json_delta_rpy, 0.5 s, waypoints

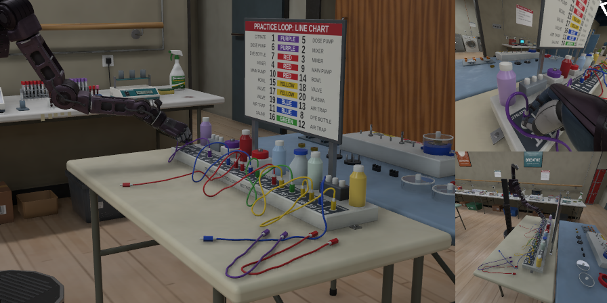R 473 -542 66, 59 -5 -80, 3 -100 8, 0, tips 13 32 104, 14 50 105, 6 38 53, -8 36 47, -18 35 42. Base. Camera -1325 -1784 526, 84 50 -22, 51 -86 0

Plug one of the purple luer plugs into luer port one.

{"arm": {"position": {"x": -0.5, "y": 0.9, "z": -8.7}, "rotation": {"roll": -0.5, "pitch": -0.7, "yaw": 0.0}, "thumb": {"thumb_x": 3.3, "thumb_y": 26.2, "thumb_z": -13.6}, "index": {"index_x": 3.3, "index_y": -25.4, "index_z": -13.2}, "middle": {"middle_x": 0.0, "middle_y": -0.5, "middle_z": 0.6}, "ring": {"ring_x": -0.1, "ring_y": 0.1, "ring_z": -0.2}, "little": {"little_x": 0.3, "little_y": 0.0, "little_z": -0.1}}, "base": {"forward": -0.1, "left": -0.1, "turn_left": 0.0}}
